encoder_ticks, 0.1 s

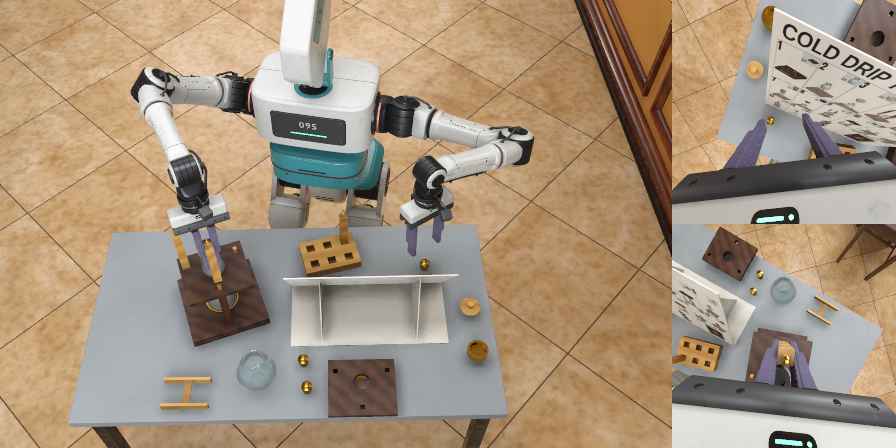R joints 133 23 -125 74 -50 73 4, 575 -134 301, 22 15 -96, 56 -83 0, 19. L joints 110 76 -87 120 -78 106 91, 361 351 218, 4 4 -100, 70 -71 0, 67. Torso joints 249. Base. Camera 1436 384 1655, -60 -15 -79, -21 98 -2
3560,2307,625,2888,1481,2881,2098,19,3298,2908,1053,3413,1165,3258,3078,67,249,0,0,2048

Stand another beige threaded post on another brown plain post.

3559,2307,625,2888,1481,2881,2097,0,3298,2908,1053,3413,1165,3258,3078,67,249,0,0,2048
